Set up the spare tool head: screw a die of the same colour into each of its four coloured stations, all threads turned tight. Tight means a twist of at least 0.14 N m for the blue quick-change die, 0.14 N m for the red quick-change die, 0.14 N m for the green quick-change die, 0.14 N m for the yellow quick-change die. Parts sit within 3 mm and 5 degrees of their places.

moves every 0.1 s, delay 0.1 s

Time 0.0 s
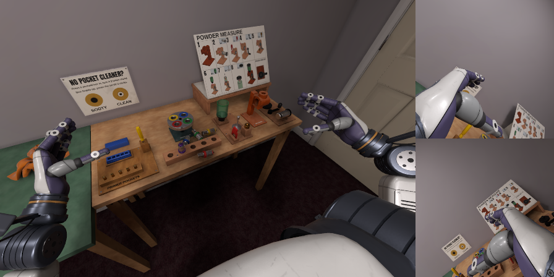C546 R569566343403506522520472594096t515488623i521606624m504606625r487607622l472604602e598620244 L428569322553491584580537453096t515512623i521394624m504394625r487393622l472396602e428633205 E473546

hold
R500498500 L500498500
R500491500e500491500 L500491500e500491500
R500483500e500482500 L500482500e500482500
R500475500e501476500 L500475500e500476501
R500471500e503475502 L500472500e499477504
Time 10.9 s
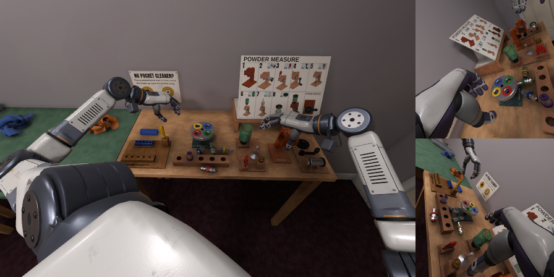C547 R562605356474594522429466562096t515488623i521606624m504606625r487607622l472604602e596592255 L463609390524596513416528454046t515485625i520420626m504430623r488427621l472424609e392585305 E542547

Lt500523498i495478497m502522457r503530456l506534464
Lt500516497m501510472r502516458l504523458
Li499494498m500501487r501503480l500506470
Lm500500495l500500485
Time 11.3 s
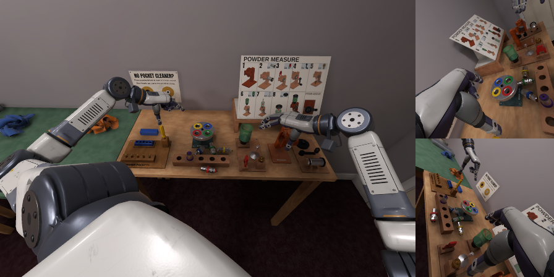C547 R562605356474594522429466562096t515488623i521606624m504606625r487607622l472604602e596592255 L463609390524596513416528454069t515510624i515396624m506457579r490461572l479462570e392585305 E542547

Lm500500496r500500498
Lr500499496l501500497
hold
hold
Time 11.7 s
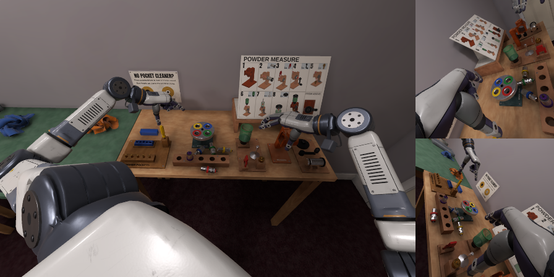C547 R562605356474594522429466562096t515488623i521606624m504606625r487607622l472604602e596592255 L463609390524596513416528454072t515512623i515394624m506457574r490460567l479461560e392585305 E542547

hold
L504506499502504500500t500486502i500514502
L509514497505509501500t500483502i500518502
L517527494509517502500t500485501i500516501
L523537491513523503500t500489500i500511500
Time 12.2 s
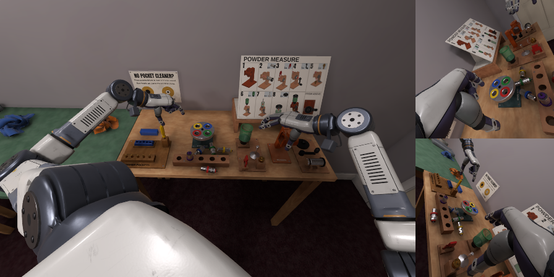C546 R562605356474594522429466562096t515488623i521606624m504606625r487607622l472604602e596592255 L465612389525596515412529462051t515499625i515409626m506457574r490460566l479461560e393586305 E542547

L529547488517529505500t500489500i500511500
L533551487519533506500t500487500i500512500e514513512
L532549488518531507500t500489500i500511500
L528543490516527506500t500491500i500505500
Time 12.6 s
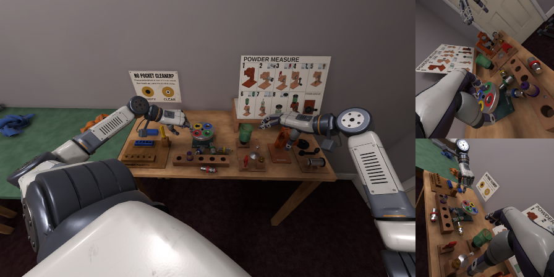C547 R562605356474594522429466562096t515488623i521606624m504606625r487607622l472604602e596593255 L477631385527593526404526506031t515485625i515423626m506457574r490460566l479461560e397592308 E542547

L521532493513521505500t500500499i500504499
L514521495509514504500t501488498i501515497m500500498r500500498l500500498
L507510497504507502500t500497499i500505499m501500500r500500499l500500499
L502504499t501486498i501512498m500500498r500500498l500500498
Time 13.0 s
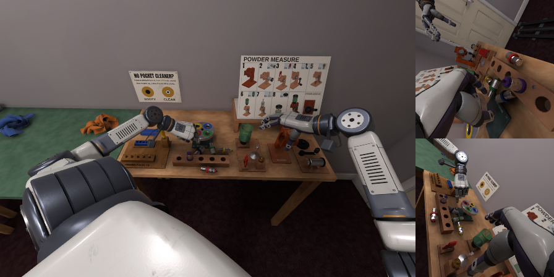C547 R562605356474594522429466562096t515488623i521606624m504606625r487607622l472604602e596593255 L485642383528590534407516534017t515477624i516434624m506457573r490460565l479461559e402596312 E542547

Lt499504501i499492502m500500501r500500501l500500501
L500500500500500500500
hold
L502503500501501502500t500498500i500503500
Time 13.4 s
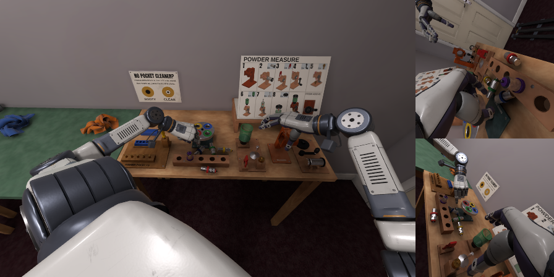C547 R562605356474594522429466562096t515488623i521606624m504606625r487607622l472604602e596593255 L485643383528590534408516535019t515477624i515429626m506457574r490460566l479461559e403596313 E542547

L505509500503503504500t501491498i501511498m500500499r500500498l500500499
L510516500506506508500t501494499i500505499m500499500r499500500l501500500
L516523499510509513500t500501500i499499500m500500501
L519524501511511515500r500500501l500500501
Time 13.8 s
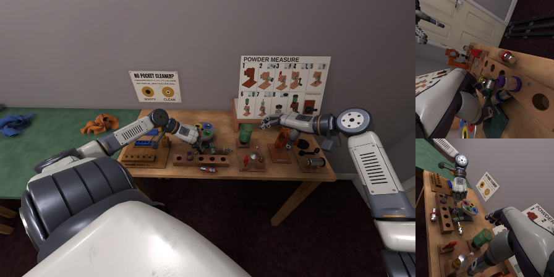C546 R562605356474594522429466562096t515488623i521606624m504606625r487607622l472604602e596593255 L488647383523590537409507541011t515471623i516435625m506456573r490460565l479461559e404596315 E542547

L517521504508512514500
L512517506504512512500i500499500
L507514506500511509500
L503512504495510507500
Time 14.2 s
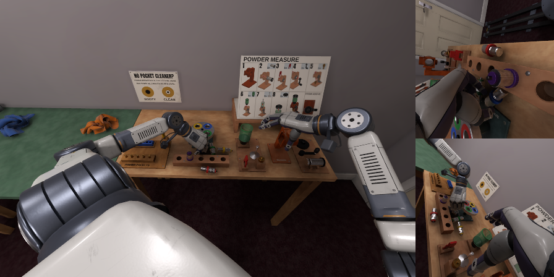C547 R562605356474594522429466562096t515488623i521606624m504606625r487607622l472604602e596593255 L493655384513589543418486555016t515475624i515432625m506457575r490460566l478461560e410596323 E542547

L501510503492508506500
L500506502492505504500
L500503501495502502500
hold
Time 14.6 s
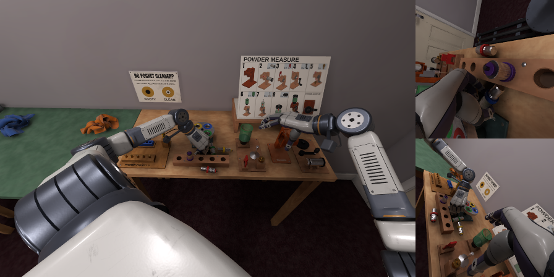C546 R562605356474594522429466562096t515488623i521606624m504606625r487607622l472604602e596593255 L493659385511593534424486564016t515475624i515432625m506457575r490460566l479461560e418598328 E542547

Ll500501500
hold
Lt500496500i500504500
hold
Li500504500
Lt500501500i499500500
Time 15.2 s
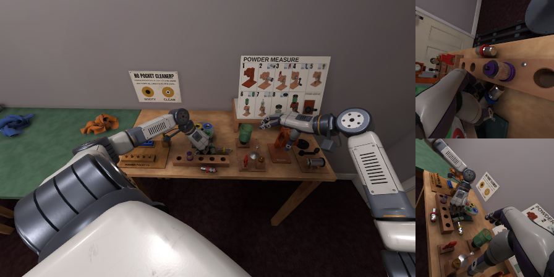C546 R562605356474594522429466562096t515488623i521606624m504606625r487607622l472604602e596593255 L493659385511594533425486564013t515473624i515434625m506457575r490460566l479461559e418598329 E542547

Lt501488497i501512496m500500498r500500499l500500499
Lt503475492i504524491m500500497r500500497l500500497
L499500502t504466486i506532485m500500497
L496498502503499501500i506531486m500500497r500500497l500500497
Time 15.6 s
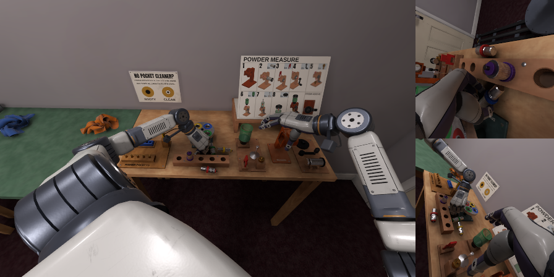C546 R562605356474594522429466562096t515488623i521606624m504606625r487607622l472604602e596593255 L494659385511594533425486564010t515472624i515436625m506457573r490460565l479461559e418598329 E542547

L493495502506499502500m500500497r500500497
L490491501507500502500i506532486m500500497r500500497l500500498
L489489501507501502500i506532485m500500497r500500497l500499498
L489487500504501502500m500500497r500500497l500499498
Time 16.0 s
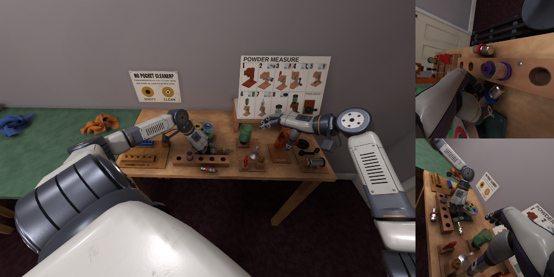C547 R562605356474594522429466562096t515488623i521606624m504606625r487607622l472604602e596593255 L491658385508592539425479563009t515470624i515436625m506457569r490460561l479460556e415596328 E542547

L488487499500501503500t503472489i506530487m500500497l500499498
L487486500496500503500t502480493i504523491m500500497r500499497l500499498
L485486500492498502500i504522492m500500497l500499498
L481485501485494502500t502477492i504525490l500499498
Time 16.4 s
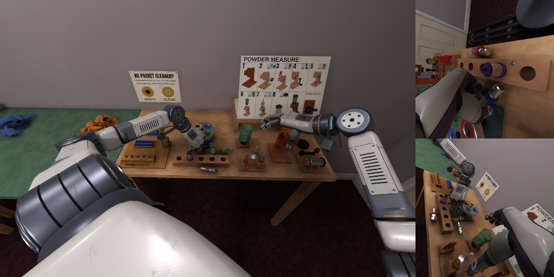C547 R562605356474594522429466562096t515488623i521606624m504606625r487607622l472604602e596593255 L486653385505591541427476564009t515470624i515436625m507457566r490460558l479459553e411590328 E542547

L476483502479492502500t502473490i505528488m500499498r499499499
L470483509478492500500t503470488i506531486
L465486518481494498500t504468487i507533485r499498499
L470490535493499496500t504469487m500499500
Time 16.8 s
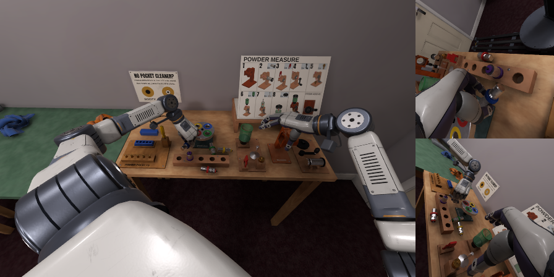C547 R562605356474594522429466562096t515488623i521606624m504606625r487607622l472604602e596593255 L477647386501598518422490561009t515470624i516436625m507456563r490459556l478458551e412587331 E542547

L477496549506504494500
L481506554513504492500
L481516550514502491500
R500500500 L484526535512502496500
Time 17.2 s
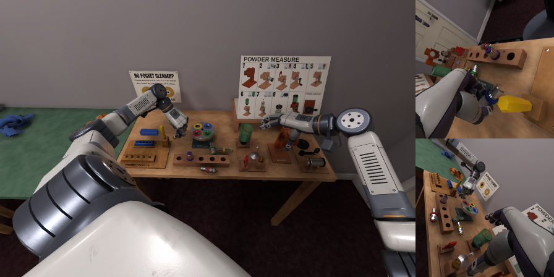C547 R562605356474594522429466562096t515488623i521606624m504606625r487607622l472604602e596593255 L467645402510598518422497562010t514470624i515436625m507455563r490458556l478458551e420588337 E542547

L489532520510503501500
L496529509508503505500
L501521504506502505500
L503510501
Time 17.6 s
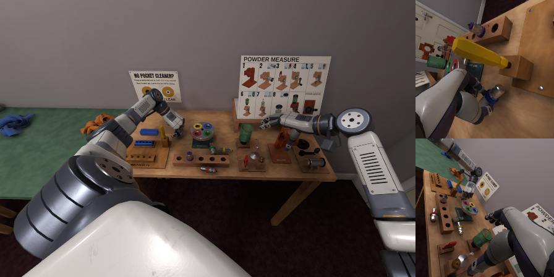C547 R562605356474594522429466562096t515488623i521606624m504606625r487607622l472604602e596593255 L462656413513594530424490564010t515470624i515436625m507455563r490458556l478458551e428591339 E542547

L502504500
hold
hold
hold
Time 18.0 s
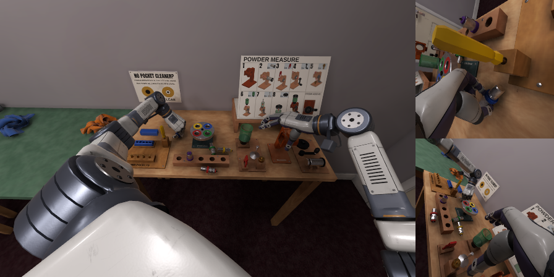C547 R562605356474594522429466562096t515488623i521606624m504606625r487607622l472604602e596593255 L463659414511594533425486564010t514470624i515436625m507455563r490458556l478458551e428592339 E542547

L500500500500501500500t502483495i503517494
Lt500499500i500501500
Lt500502500i500498500
L500499500t500504500i500496500
L500496501498494499500t500507500i500493500m500500502r500501502l500501501
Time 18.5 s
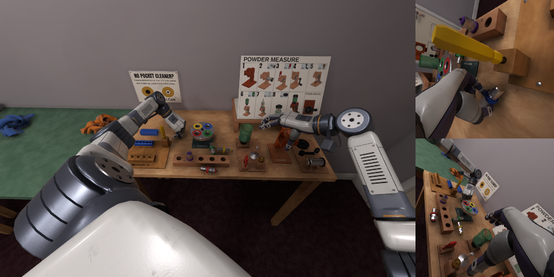C547 R562605356474594522429466562096t515488623i521606624m504606625r487607622l472604602e596593255 L463659414511594533425486565013t514472624i515435625m507455563r490458556l478458551e429592340 E542547

L500492503495487498500t501507500i500493500m500502506r501503503l500500503
L500488505493480500500t501504500i500496500m500502507r500502506l500501504
L500485507491474502500m500501507r500501504l501503504
L502484509489466505500m500500505r500500503l501502505e491492500
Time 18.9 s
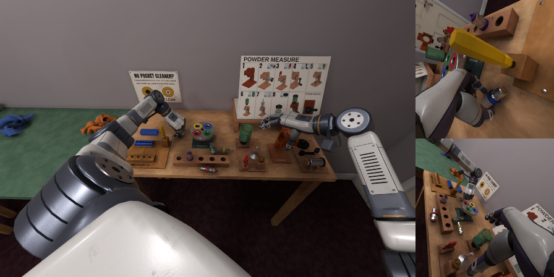C547 R562605356474594522429466562096t515488623i521606624m504606625r487607622l472604602e596593255 L463656415508595529416491553022t515479624i515427625m507457568r490460559l478459554e428592339 E542547

L503485511489459508500m500500504r500500502e491491501
L505489512489454510500r500500502e494492501
L505493511491452512500r500500502l500500502
L506497509493451513500r500500502
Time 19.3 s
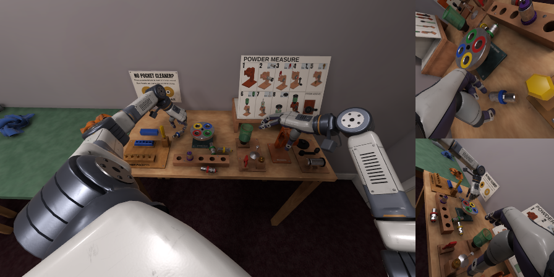C546 R562605356474594522429466562096t515488623i521606624m504606625r487607622l472604602e596592255 L463650418486598513401486506022t515479624i515427625m507457574r490460563l479461558e425589340 E542547

L505500507495451514500r500500502
L504502506496450513500
L503503505498450513500
L503503504500450513500
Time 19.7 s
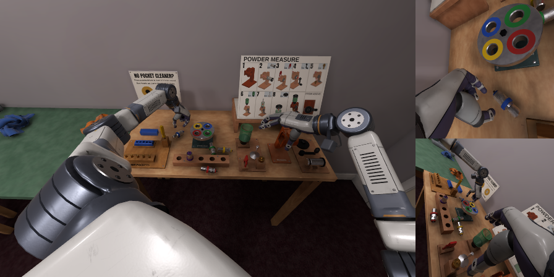C546 R562605356474594522429466562096t515488623i521606624m504606625r487607622l472604602e596592255 L464650420468594488423467446022t515479624i515427625m507457574r490460565l478461560e427587341 E542547

L502504503501450513500
L500504501503450514500
L499505500504450514500
L499505498506450514500
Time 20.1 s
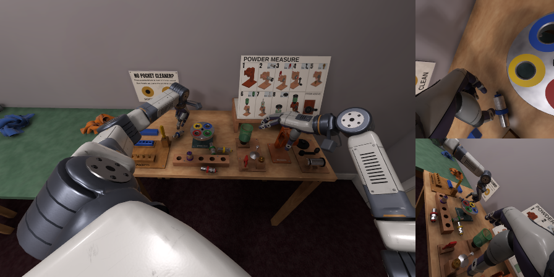C547 R562605356474594522429466562096t515488623i521606624m504606625r487607622l472604602e596592255 L464651420467588466480458411022t515479624i515427625m507457574r490460565l478461560e435589344 E542547

L498505497507450514500
L498505496508451514500
L498506495509453514500
L498509493508459512500
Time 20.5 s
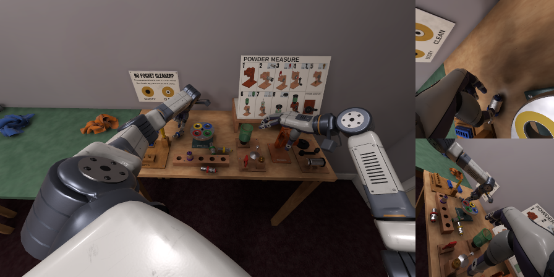C547 R562605356474594522429466562096t515488623i521606624m504606625r487607622l472604602e596592255 L464653419478587455548469418022t515479624i515427625m507457574r490460565l478461560e448591347 E542547

L498512493507467510500
L498513494506476507500
L498512495505483505500
L498508497503491503500
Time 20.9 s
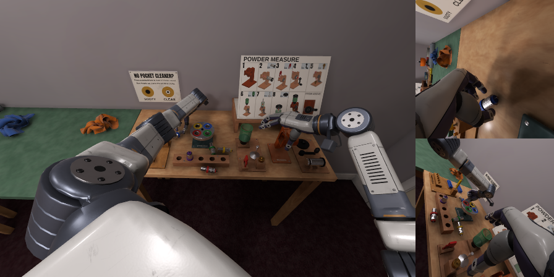C547 R562605356474594522429466562096t515488623i521606624m504606625r487607622l472604602e596592255 L464657417487589456584486447022t515479624i515427625m507457574r490460565l478461560e461591349 E542547

hold
hold
hold
hold
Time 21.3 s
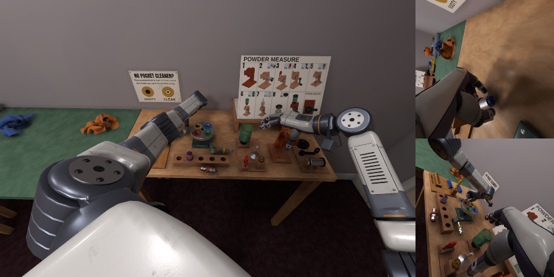C547 R562605356474594522429466562096t515488623i521606624m504606625r487607622l472604602e596592255 L463659416489590458588490454022t515479624i515427625m507457574r490460565l478461560e464591349 E542547

hold
hold
L502500498500504500500
L503500496499507501500
